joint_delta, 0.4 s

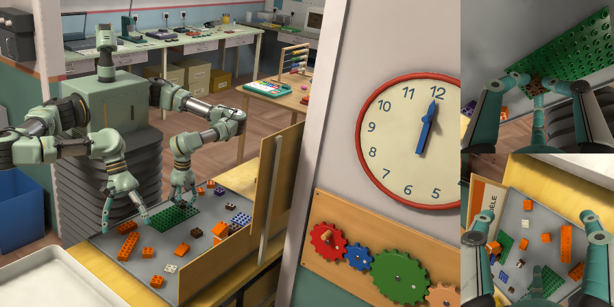R joints 101 56 -99 129 -143 96 50, 497 -263 962, 48 -4 -88, -88 7 -48, 142, tips 0 -82 147, 71 41 147, -71 41 147. L joints 82 20 -93 115 -134 109 -31, 400 40 849, 1 2 -100, -3 -100 -2, 25, tips 0 17 143, 21 -9 145, -21 -9 145. Torso joints 324. Base. Camera 1359 -930 1723, -55 71 -44, 76 64 8

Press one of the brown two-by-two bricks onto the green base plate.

Rt500500500 L497498497498498501505485t500491496i476506489m524507488 B500500500
